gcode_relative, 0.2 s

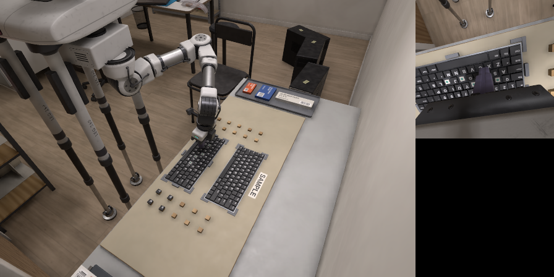R 551 2 29, -20 2 -98, 10 99 0, 0. Base. Camera 921 -640 807, -33 62 -71, 91 42 -5

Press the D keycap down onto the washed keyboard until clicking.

G91 G1 X-0.5 Y-5.5 Z19.7 A0.0 B-0.5 C0.0 S32.0
